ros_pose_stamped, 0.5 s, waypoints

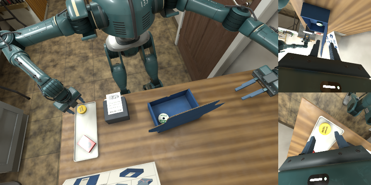R 329 -396 875, 0 0 -100, -58 82 0, 64. L 579 313 1006, 0 -86 -51, 100 0 -1, 31. Base. Camera 691 -132 1544, -44 9 -90, 32 94 -6
right_pose: {position: {x: 0.3290, y: -0.3959, z: 0.8751}, orientation: {x: -0.304, y: 0.953, z: 0.000, w: 0.000}}
right_gripper: {position: 0.0639}
left_pose: {position: {x: 0.5789, y: 0.3132, z: 1.0056}, orientation: {x: 0.615, y: 0.615, z: -0.350, w: 0.346}}
left_gripper: {position: 0.0314}
base: {forward: 0.0000, left: 0.0000, turn_left: 0.000}

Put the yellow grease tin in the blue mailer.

right_pose: {position: {x: 0.3274, y: -0.3935, z: 0.8196}, orientation: {x: -0.304, y: 0.953, z: -0.001, w: 0.000}}
left_pose: {position: {x: 0.5789, y: 0.3133, z: 1.0057}, orientation: {x: 0.615, y: 0.615, z: -0.350, w: 0.347}}
